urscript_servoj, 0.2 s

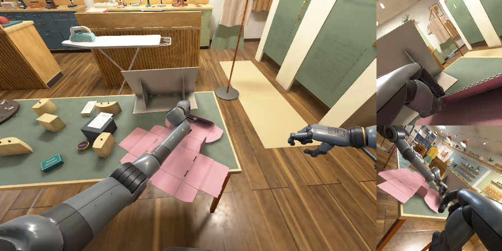R joints -15 75 17 107 125 -64 -62, 471 -380 183, 17 29 -94, 47 82 34, 25, tips 17 18 108, 27 75 109, 6 44 75, -13 40 67. L joints 44 0 -21 41 -22 -23 49, 798 41 49, 43 -11 -90, -89 8 -44, 0, tips 15 -37 123, 24 -49 124, 6 -55 125, -14 -60 119. Torso joints 671. Base. Head 3 46. Camera 130 3 627, 70 3 -72, 5 -100 0
servoj([-0.2608, 1.3021, 0.3020, 1.8621, 2.1780, -1.1161, -1.0791]) # right
rq_move(189) # right
set_thumb([0.017, 0.018, 0.108]) # right
set_index([0.027, 0.075, 0.109]) # right
set_middle([0.006, 0.044, 0.075]) # right
set_ring([-0.013, 0.040, 0.067]) # right
servoj([0.7716, -0.0067, -0.3626, 0.7168, -0.3775, -0.4029, 0.8562]) # left
rq_move(255) # left
set_thumb([0.015, -0.037, 0.123]) # left
set_index([0.024, -0.049, 0.124]) # left
set_middle([0.006, -0.055, 0.125]) # left
set_ring([-0.014, -0.060, 0.119]) # left
set_torso([0.671])
set_base([0.000, 0.000, 0.0000])
set_head([0.0495, 0.7979])

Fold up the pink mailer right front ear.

servoj([-0.2691, 1.3005, 0.3117, 1.8602, 2.1810, -1.1221, -1.0828]) # right
rq_move(190) # right
set_index([0.026, 0.075, 0.109]) # right
servoj([0.7883, -0.0050, -0.3377, 0.6590, -0.5899, -0.4765, 1.1144]) # left
set_thumb([0.024, -0.064, 0.111]) # left
set_index([0.023, -0.039, 0.119]) # left
set_middle([0.006, -0.042, 0.118]) # left
set_ring([-0.014, -0.056, 0.118]) # left
set_torso([0.670])
